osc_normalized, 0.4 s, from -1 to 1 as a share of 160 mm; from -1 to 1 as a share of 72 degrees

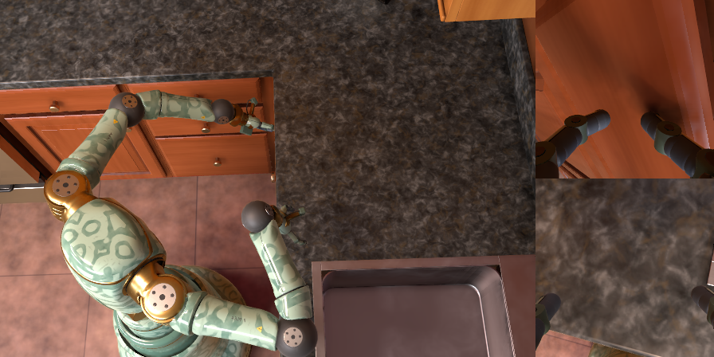R 373 -225 984, 45 -22 -87, -46 -89 -1, 72, tips 0 -41 96, 0 41 96. L 571 64 797, 53 -54 -66, 15 -70 69, 16, tips 0 14 97, 0 -13 97. Camera 70 -543 2330, 23 31 -92, 70 -71 -6

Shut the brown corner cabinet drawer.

[0.001, -0.002, -0.001, 0.000, 0.000, 0.000, -0.72, 0.000, 0.000, 0.000, 0.000, 0.000, 0.000, 0.040, -0.043, 0.000, 0.000, 0.000, 0.000, 0.54, 0.000, 0.000, 0.000, 0.000, 0.000, 0.000]
